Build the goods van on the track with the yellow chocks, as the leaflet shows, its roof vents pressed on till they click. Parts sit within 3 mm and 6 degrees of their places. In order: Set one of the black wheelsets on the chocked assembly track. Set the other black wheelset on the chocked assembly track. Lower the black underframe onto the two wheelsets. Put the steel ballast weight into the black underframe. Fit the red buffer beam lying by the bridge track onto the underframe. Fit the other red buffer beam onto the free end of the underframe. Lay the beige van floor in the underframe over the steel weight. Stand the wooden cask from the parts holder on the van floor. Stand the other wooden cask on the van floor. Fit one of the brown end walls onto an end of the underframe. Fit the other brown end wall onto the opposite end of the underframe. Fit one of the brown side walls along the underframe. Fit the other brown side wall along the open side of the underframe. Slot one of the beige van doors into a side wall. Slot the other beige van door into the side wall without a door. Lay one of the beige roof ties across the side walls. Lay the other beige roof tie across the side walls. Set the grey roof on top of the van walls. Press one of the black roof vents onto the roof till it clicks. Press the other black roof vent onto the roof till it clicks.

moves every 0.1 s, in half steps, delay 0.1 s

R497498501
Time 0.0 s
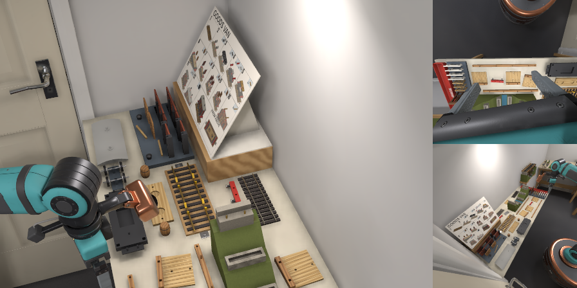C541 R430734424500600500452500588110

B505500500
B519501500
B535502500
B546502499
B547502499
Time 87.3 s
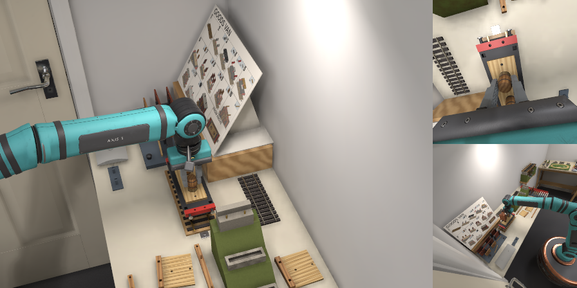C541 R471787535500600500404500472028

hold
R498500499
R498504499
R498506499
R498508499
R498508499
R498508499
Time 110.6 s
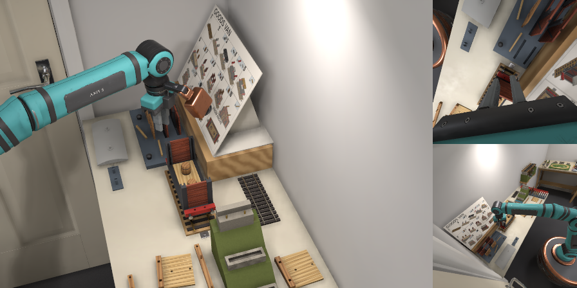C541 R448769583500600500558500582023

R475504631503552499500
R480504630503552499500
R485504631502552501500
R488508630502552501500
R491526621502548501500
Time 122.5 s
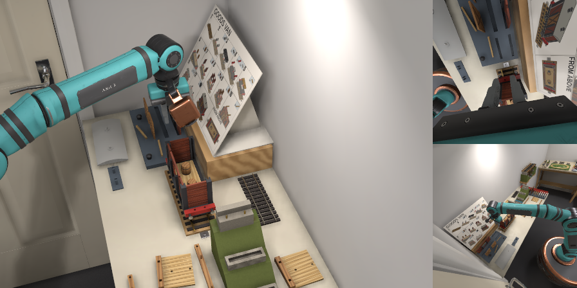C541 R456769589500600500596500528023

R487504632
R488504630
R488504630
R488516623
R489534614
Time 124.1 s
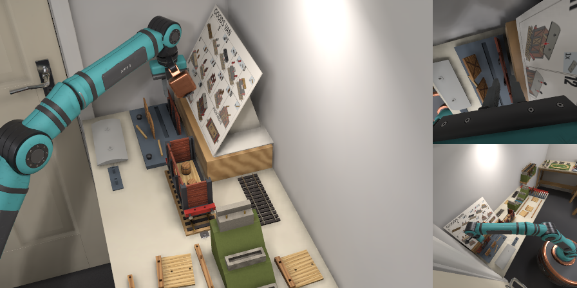C541 R452783635500600500596500528023

hold
hold
hold
R500496496
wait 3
R500510496
R499526494500498500500
R499538494
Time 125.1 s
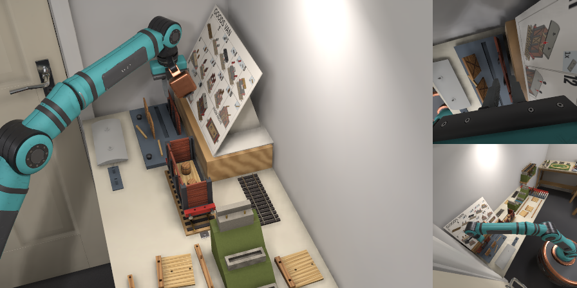C541 R452784634500600500596500528023

R499538497
R499532497
R499526497
R499514497
hold
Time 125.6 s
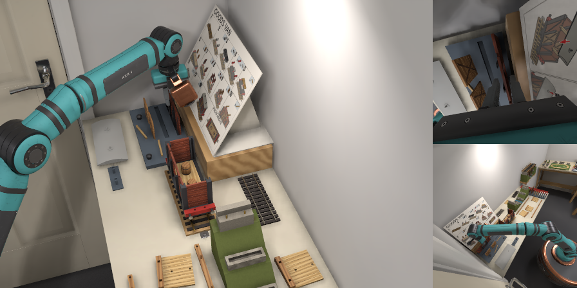C541 R452792634500600500596500529023

hold
R499496497500500500477
hold
hold
hold
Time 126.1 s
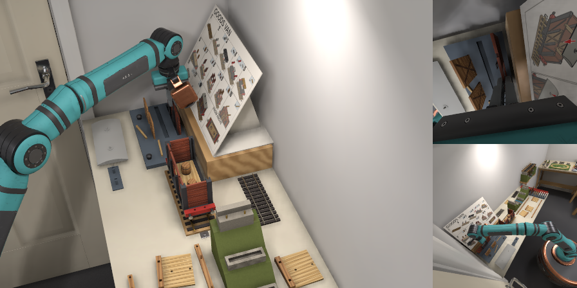C541 R453793634500600500596500529004

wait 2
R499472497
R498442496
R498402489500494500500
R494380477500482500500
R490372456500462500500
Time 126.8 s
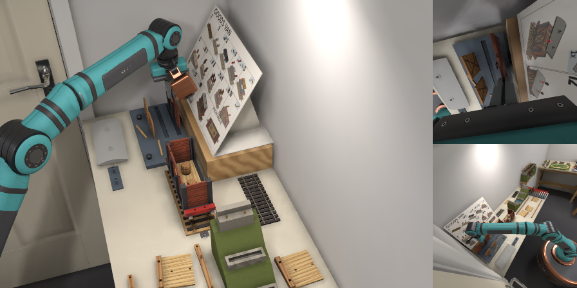C541 R452778633500600500595500533004

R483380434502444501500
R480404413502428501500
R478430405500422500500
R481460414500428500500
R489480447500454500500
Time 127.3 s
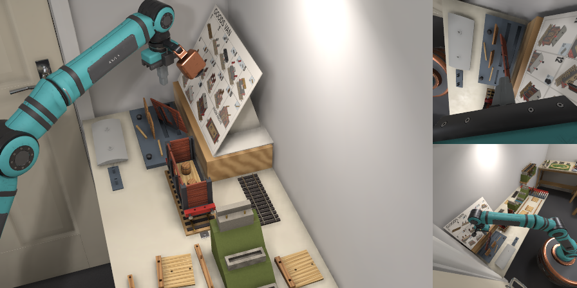C541 R448759615500600500565500576000

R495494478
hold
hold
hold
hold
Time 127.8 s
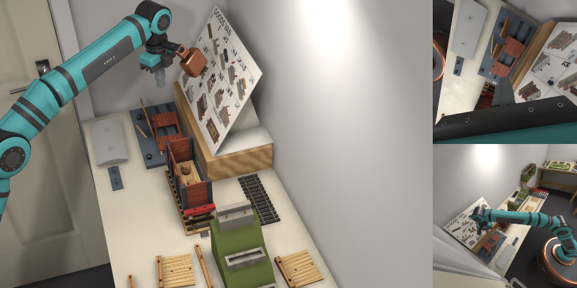C541 R448758613500600500558500581000

hold
R496482495502486501540
R493468493502472501540
R488472490502456504540
R486492489502446504540
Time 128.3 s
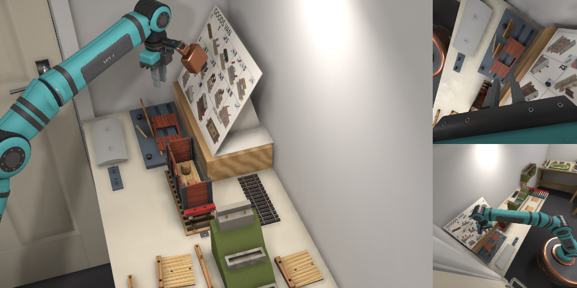C541 R447754612499600501546500589040

R484514485501436506534
R482522484503426507500
R480528480502414508500
R480530480501406510500
R482532479497402508500
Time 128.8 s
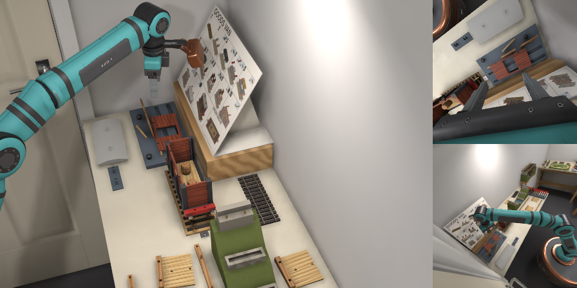C541 R443760609493600499486500599074

R484534480497402508500
R487532480496402507500
R490532479495402508500
R492532478493402507500
R496532481492402505500
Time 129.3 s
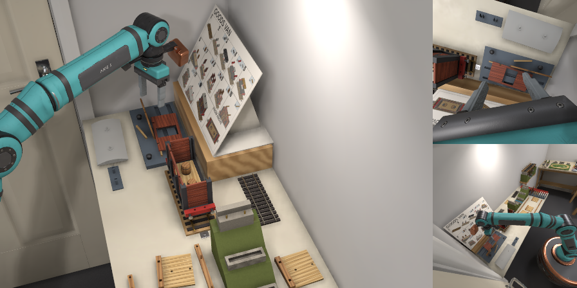C541 R440768605491599488420500560074

R497532482491402503500
R499530483492402502500
R504532483492402502500
R508532484491400499500
R510532488491400499500
